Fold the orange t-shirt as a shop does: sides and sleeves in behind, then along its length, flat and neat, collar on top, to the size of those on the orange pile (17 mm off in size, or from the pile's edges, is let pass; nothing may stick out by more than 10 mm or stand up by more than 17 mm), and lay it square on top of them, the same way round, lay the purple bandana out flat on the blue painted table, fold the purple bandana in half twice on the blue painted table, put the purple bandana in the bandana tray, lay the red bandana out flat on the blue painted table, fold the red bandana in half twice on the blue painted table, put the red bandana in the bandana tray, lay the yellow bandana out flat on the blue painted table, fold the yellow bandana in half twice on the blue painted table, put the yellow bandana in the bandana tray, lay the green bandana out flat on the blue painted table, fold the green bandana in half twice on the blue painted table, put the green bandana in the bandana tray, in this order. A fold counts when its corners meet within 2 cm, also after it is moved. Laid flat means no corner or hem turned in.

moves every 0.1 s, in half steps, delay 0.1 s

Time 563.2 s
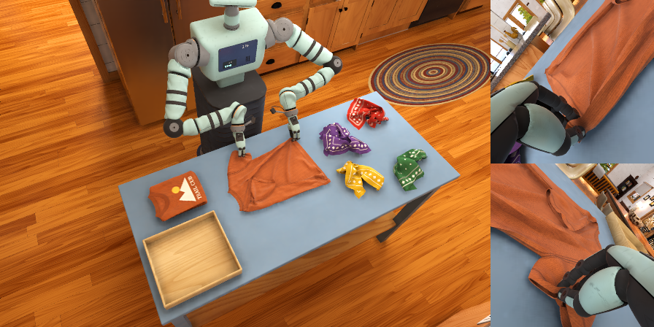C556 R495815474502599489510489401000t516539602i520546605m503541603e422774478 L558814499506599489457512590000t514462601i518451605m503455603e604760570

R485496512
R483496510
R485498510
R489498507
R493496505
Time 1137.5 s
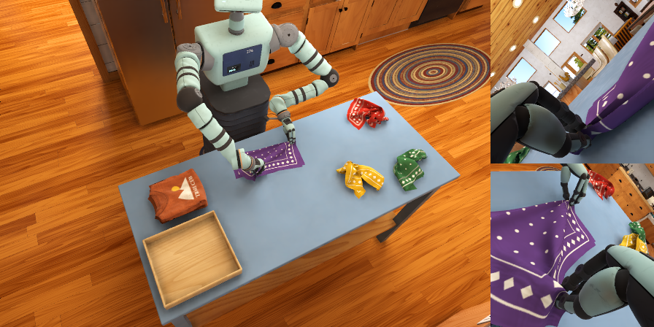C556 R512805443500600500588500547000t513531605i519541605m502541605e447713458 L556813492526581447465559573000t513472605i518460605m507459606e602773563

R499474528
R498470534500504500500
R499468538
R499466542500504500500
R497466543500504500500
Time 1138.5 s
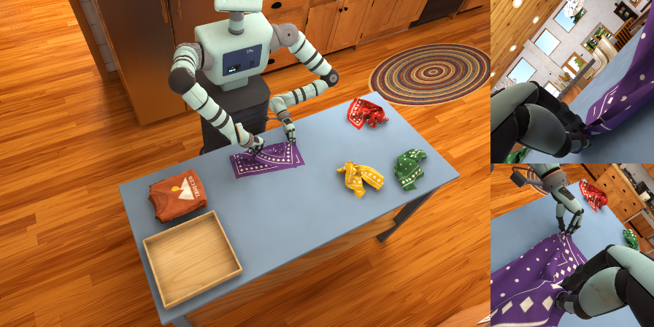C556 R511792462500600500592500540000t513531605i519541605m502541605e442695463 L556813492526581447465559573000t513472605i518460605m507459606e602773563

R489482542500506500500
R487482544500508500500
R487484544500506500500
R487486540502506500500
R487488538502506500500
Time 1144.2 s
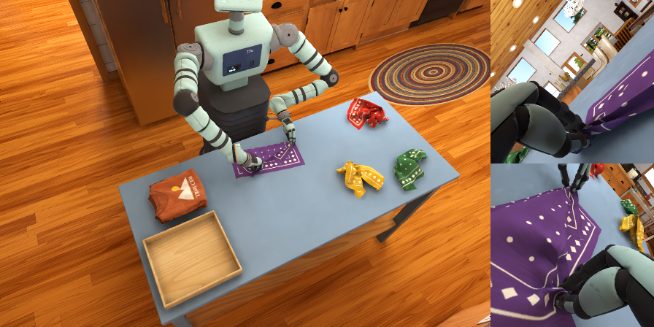C556 R511816452501600500597499525000t513531605i519541605m502541605e443717457 L556813492526581447465559573000t513472605i518460605m507459606e602773563

hold
hold
R500500500
hold
hold
R498500502
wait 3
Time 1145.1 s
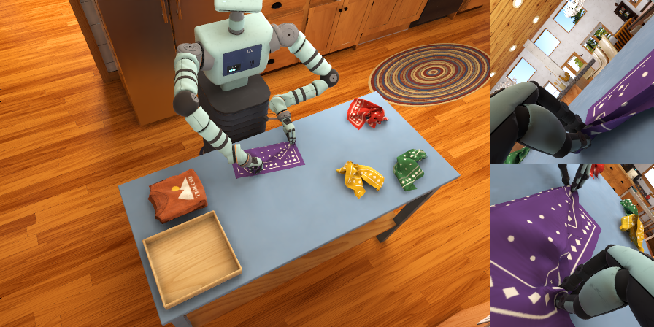C556 R511816451501600500597499525000t513531605i519541605m502541605e444717457 L556813492526581447465559573000t513472605i518460605m507459606e602773563

Rt501519492i497490495m501495497
R494500501500498500500t501510496i498498498m501501499
R492502501t500499499i499507500m500508500
R494500501t500495500i502509500m500510500
R494500501t500496500i501507500m501507500
R494500501t500494501i501508500m501508500
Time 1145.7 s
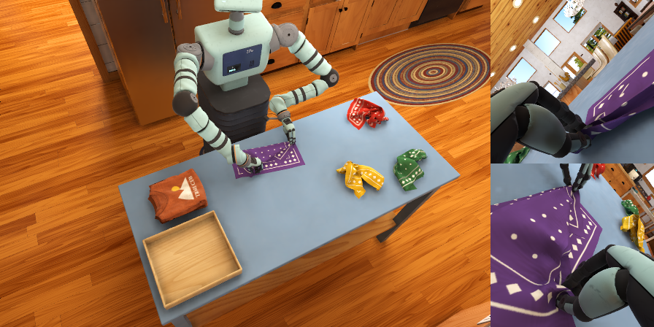C556 R510816451501600500597499526004t513531604i517547605m503548605e443717457 L556813492526581447465559573000t513472605i518460605m507459606e602773563

R494500501t500492501i501509500m502508500
R494500501t500491501i501508500m501508500
R494500501t500489501i501508501m501507501
R492500501t500490501i500504501m499502501
R492500501t500488501m499501501
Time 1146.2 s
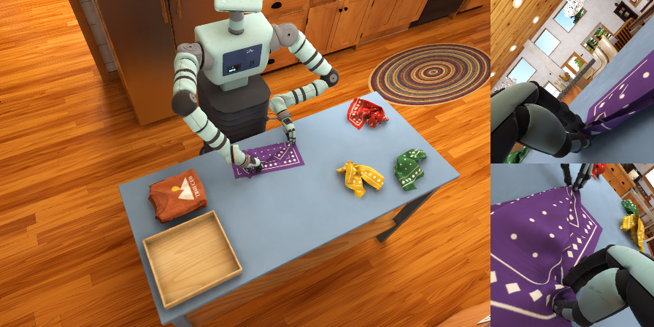C556 R509816451501600500597499526019t513525604i518557605m504557605e442717457 L556813492526581447465559573000t513472605i518460605m507459606e602773563

R492502501i499501500
R492502499t501490500i499503500m499503500
Rt501491500
R494502499t501491500i500503500m500505500
R492502499m500505500
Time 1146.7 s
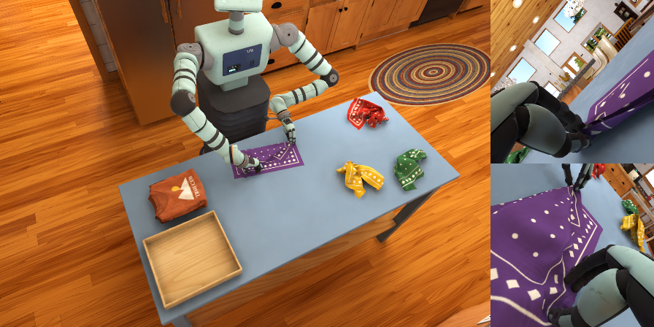C556 R508816451501600500596499526033t513515604i517561605m503560605e441717457 L556813492526581447465559573000t513472605i518460605m507459606e602773563

R492502501t500493500i500504500m500507500
R492502501i500504500
R492502499t500493500i500506500m500507500
hold
R494502501t500493500i500506500m500506500
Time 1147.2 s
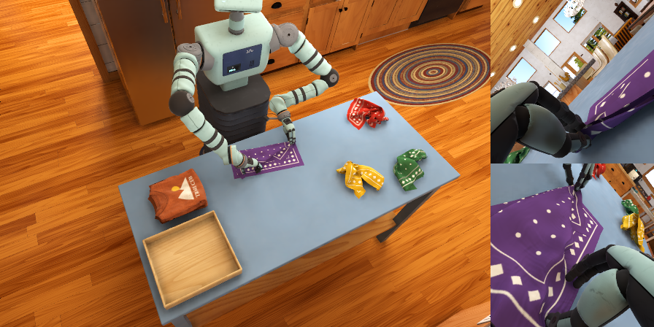C556 R506816450501600500596499526045t513509604i518566605m503567605e440717457 L556813492526581447465559573000t513472605i518460605m507459606e602773563

R492502501t500495500
R492502499t500494500i500506500m500506501
R494502499
R494504499t500493500i500506500m501506501
R492504499i500501500
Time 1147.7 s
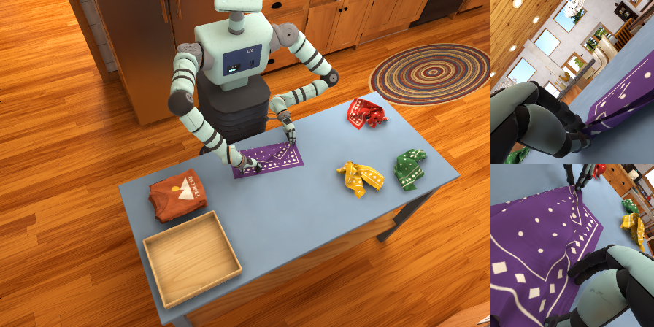C556 R505816450501600500596499526054t513506604i518573605m503572605e439717457 L556813492526581447465559573000t513472605i518460605m507459606e602773563

R492502499t500492499m500507500
R492502501
hold
R496502500t500498500i500499500m500503500
Rt500507501i500496500m500498500
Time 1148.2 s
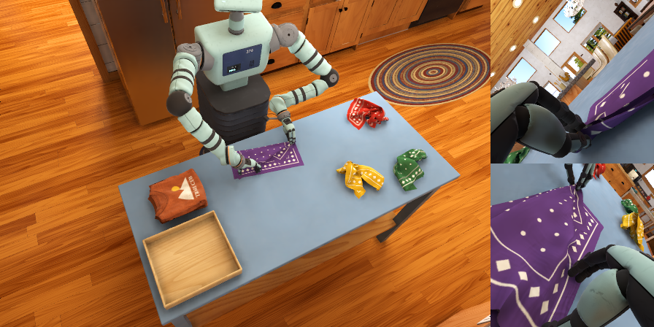C556 R504816450501600500597499526062t513501604i518574605m504577605e438717457 L556813492526581447465559573000t513472605i518460605m507459606e602773563

Rt500513501i500493500m500495500
Rt501516500i500491500m500494500
Rt501513500m500495500
Rt501508500m500496500
Ri500497500m500495500
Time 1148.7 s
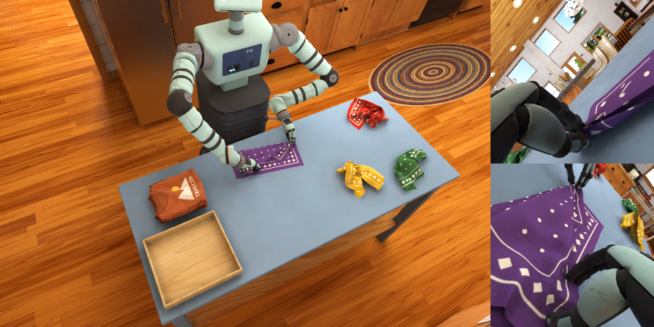C556 R504816450500600500597500526044t513512604i518566605m504571605e438717457 L556813492526581447465559573000t513472605i518460605m507459606e602773563

hold
Rt500502500
hold
Lt502478491i498510495m497507495
Rt500501500 Lt501491496i499497500m497498498
Lt500504499i499485501m498487499
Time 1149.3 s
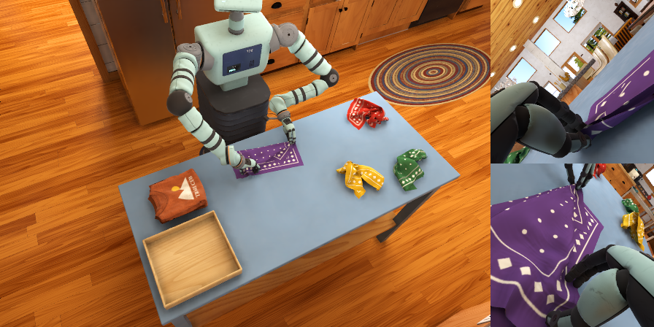C556 R504816450500600500597500526041t513512605i518564605m504567605e438717457 L556813492526581447465559573000t513472605i519461605m506459606e602773563

Lt500508500i499483501m500487500
Lt500511500i499484499m500487499
Rt500501500i500501500 Lt500507501i499490500m500491500
Lt500503500i499496500
hold
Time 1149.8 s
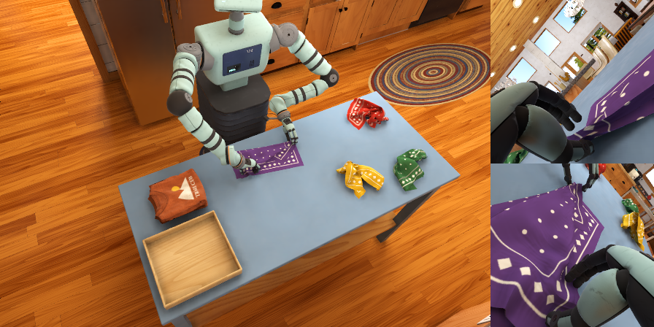C556 R504816450500600500597500526041t513512605i518565605m504567605e438717457 L556813492526581447465559573025t513480605i518441605m504443605e602773563

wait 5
L500496500
hold
hold
L499496504500498502500
L497496506
L495496509
L494498513502500500500
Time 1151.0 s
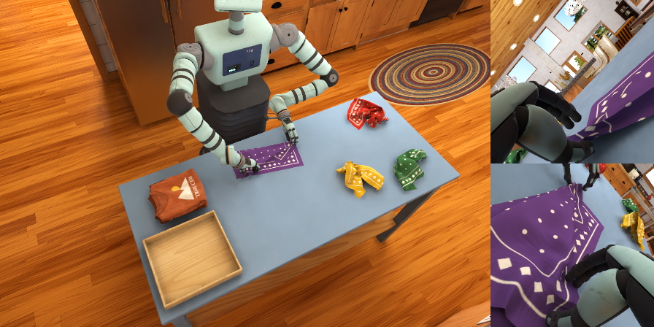C556 R504816450500600500597500526041t513512604i518565605m504567605e438717457 L556813492526581448464558573026t513480604i517441605m504441605e602774563

L492498515
L492496517504500501500
L494496515504500503500
L495496509504500503500
L497492504504502501500
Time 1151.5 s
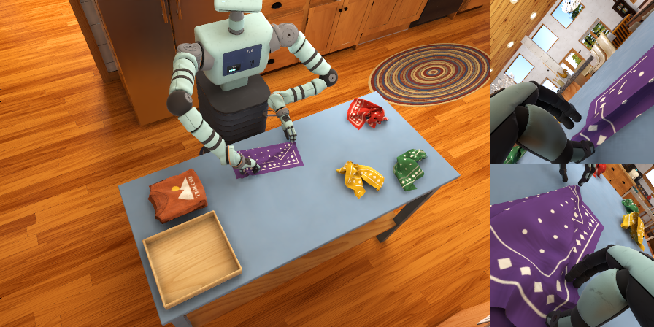C556 R504816450500600500597500526041t513512604i518565605m504567605e438717457 L554812496525583450463556574026t513480604i517441605m504441605e602775566

L498484500506502501500
L500474498508502503500e511482491
L501466496509502505500e515474488
L505462493511504507500
L505462491513504506500
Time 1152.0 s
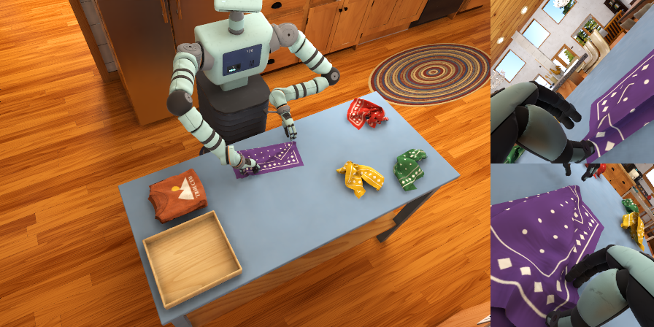C556 R504816450500600500597500526041t513512604i518565605m504567605e438717457 L554808496521587455463550579026t513480604i517441605m504441605e604772564

L505466491513504504500
L503474492513504504500t500499500
L503484490513508504500i500501500
L502492488508514503500t500493498i500504499m500502499
L500496486506518499500t500498500i500503500m500503500
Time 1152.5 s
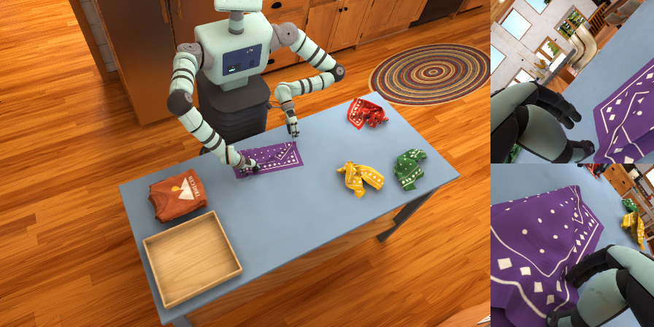C556 R504816450500600500597500526041t513512604i518565605m504567605e438717457 L555801494514593465465538586026t513479604i517441605m504441605e608764562

L496498482506522499500t500495499i500503499m500501499
L493498479506526499500t501490497i500506498m500503499e514452484
L491500475506528499500t500501500i501500500m499500500
L488500471508528501500t500495499i500503500m500502500
L488500469510530501500t499506502i500497501m500500501
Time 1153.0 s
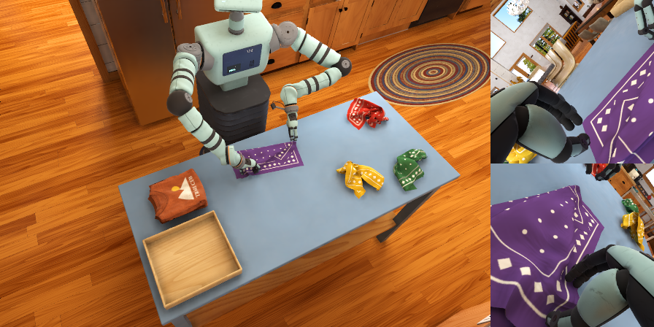C556 R504816450500600500597500526041t513512604i518565605m504567605e438717457 L553801488508595468486532593012t514471602i518448604m504444604e611752559

L486500467510532499500t500499500i500501500
L486500466508532499500t500505502i500497501
L484502466508530501500t500503501
L484502466508530501500
L482502466508530499500e489462463
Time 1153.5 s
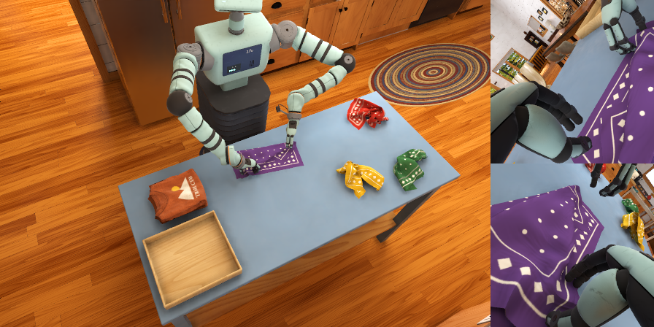C556 R504816450500600500597500526041t513512604i518565605m504567605e438717457 L549802479500597476514524596018t513475604i518445605m504444605e611743552

L482502466508530499500t500501500
L482502468508528501500
L482502470508526501500
L486502471506524499500
L487502475506522499500
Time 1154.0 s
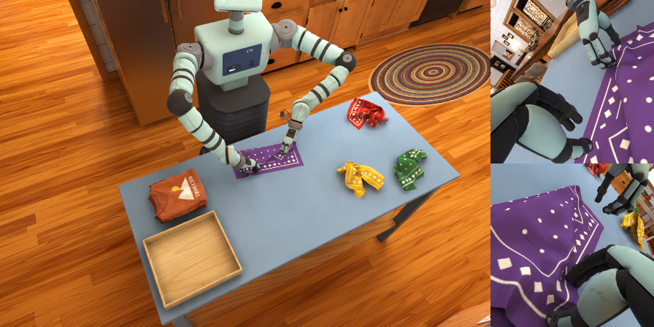C556 R504816450500600500597500526041t513512604i518565605m504567605e438717457 L545804470495599484540516590020t513477604i518444605m504444605e607734542

L487504479506518499500
L488504481504514500500
L490504487502510500500
L495504493502506500500
L498506498500504500500
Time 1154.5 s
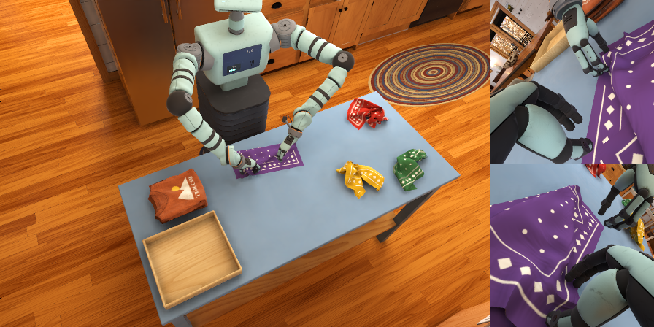C556 R504816450500600500597500526041t513512604i518565605m504567605e438716457 L541806464493599489554513583020t513477604i518444605m504444605e601726532

L498510500500502500500
L498514502
L498516502
L498518500
L498520500
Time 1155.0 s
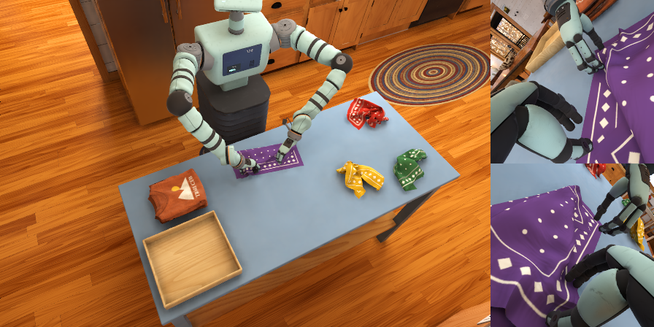C556 R504816450500600500597500526041t513512604i518565605m504567605e438716457 L541809463493599490556512582020t513477604i518444605m504444605e599728531

L498518502
L500516502
L500514502
L500508502
L500504502
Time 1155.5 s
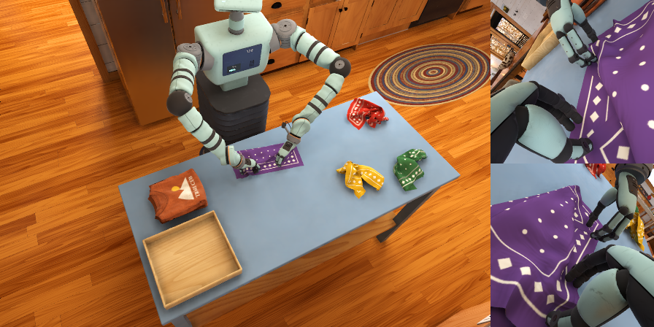C556 R504816450500600500597500526041t513512604i518565605m504567605e438716457 L541815463493599490556512582020t513477604i518444605m504444605e599733531

hold
hold
hold
L498498500
L498500500
hold
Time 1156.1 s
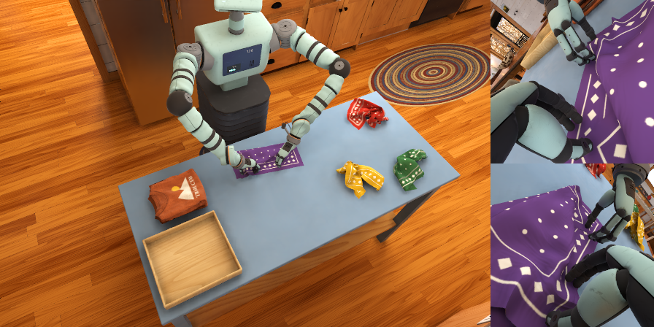C556 R504816450500600500597500526041t513512604i518565605m504567605e438716457 L541816463493599490555512582020t513477604i518444605m504444605e599734531

L498502502
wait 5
L502500502
L508500501
L516500500
L518502502
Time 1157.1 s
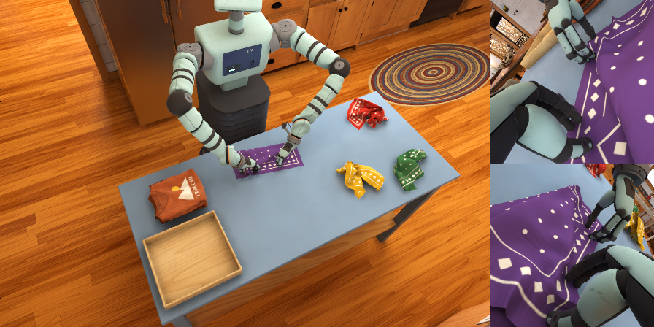C556 R504816450500600500597499526041t513512604i517565605m504567605e438717457 L542816463493599490556512582019t513476604i518444605m504444605e599734531

L518502502t499502501
L518500502t499503501
Ri500499500 L518500502t498504501
L516502502t498505501
L516502502t498506501
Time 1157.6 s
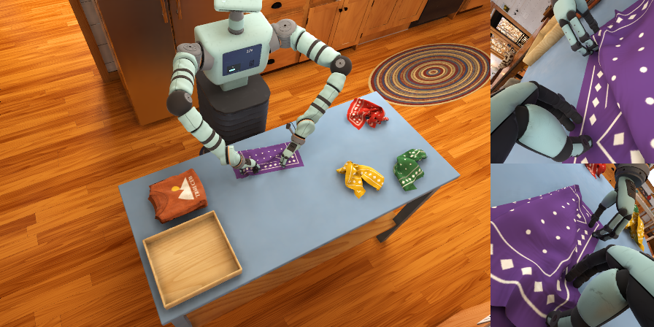C556 R504816450501600500597499526041t513512604i518565605m504567605e438717457 L547816463493599490555512582017t514474604i518444605m504444605e600731532

L514502502t497506501
L514502500t497507501
L514502500
L512502502t496507501
L510502503t496508501
